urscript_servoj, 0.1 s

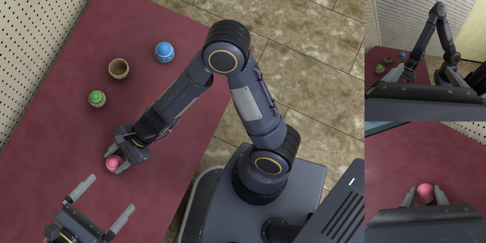R joints 9 35 13 122 114 13 11, 480 -58 877, 46 59 -66, 79 -62 0, 47. L joints 5 28 11 90 48 90 77, 415 36 1130, -36 -90 -23, -93 32 18, 110. Torso joints 476. Camera 237 41 2116, 7 -22 -97, -96 -29 0
servoj([0.1516, 0.6075, 0.2221, 2.1329, 1.9866, 0.2288, 0.1977]) # right
rq_move(146) # right
servoj([0.0917, 0.4830, 0.1883, 1.5661, 0.8440, 1.5688, 1.3462]) # left
rq_move(0) # left
set_torso([0.476])

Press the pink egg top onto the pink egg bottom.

servoj([0.1737, 0.5791, 0.2648, 2.1370, 1.9523, 0.1952, 0.2490]) # right
rq_move(169) # right
